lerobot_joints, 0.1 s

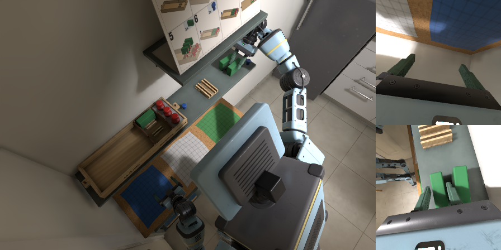R joints 154 67 -103 52 -54 110 -80, 495 -545 1126, 13 55 -82, 97 -23 0, 39. L joints 39 16 -27 135 0 -83 23, 501 140 856, 80 -17 -57, 20 98 -1, 110. Torso joints 368. Base. Camera 253 212 1978, 27 -35 -90, -84 -54 -4
{"right_j1.pos": 153.8, "right_j2.pos": 67.0, "right_j3.pos": -103.1, "right_j4.pos": 51.6, "right_j5.pos": -54.1, "right_j6.pos": 110.4, "right_j7.pos": -80.2, "right_grip.pos": 36, "left_j1.pos": 39.0, "left_j2.pos": 16.2, "left_j3.pos": -26.5, "left_j4.pos": 135.1, "left_j5.pos": 0.3, "left_j6.pos": -83.2, "left_j7.pos": 22.9, "left_grip.pos": 100, "t1.pos": 368.1, "forward.pos": 0.0, "left.pos": 0.0, "turn_left.pos": 0.0}

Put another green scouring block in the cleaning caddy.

{"right_j1.pos": 153.7, "right_j2.pos": 66.9, "right_j3.pos": -103.1, "right_j4.pos": 51.5, "right_j5.pos": -54.1, "right_j6.pos": 110.3, "right_j7.pos": -80.1, "right_grip.pos": 33, "left_j1.pos": 39.0, "left_j2.pos": 16.1, "left_j3.pos": -26.5, "left_j4.pos": 135.1, "left_j5.pos": 0.3, "left_j6.pos": -83.2, "left_j7.pos": 22.9, "left_grip.pos": 100, "t1.pos": 368.1, "forward.pos": -0.1, "left.pos": -0.1, "turn_left.pos": 0.0}
